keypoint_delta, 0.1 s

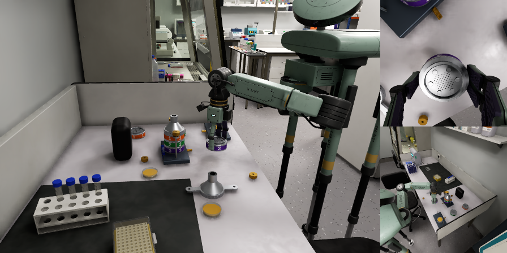R 107 440 927, 0 100 0, 50 0 87, 79. Base. Camera 1312, 0 38 93, 100 -1 0

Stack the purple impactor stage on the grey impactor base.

R503456530505500508495500491 B500500500
